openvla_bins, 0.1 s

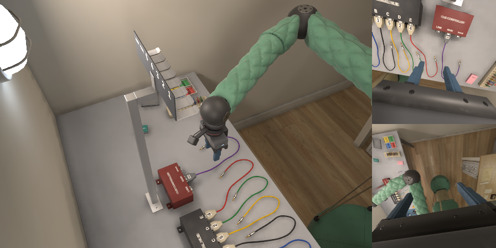R 539 -641 943, 3 64 77, 87 -39 29, 110. L 91 94 1092, 3 64 77, -41 -69 59, 47. Camera 1150, -3 -64 -77

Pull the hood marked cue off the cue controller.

128 128 128 128 128 128 255 121 137 144 128 128 128 110
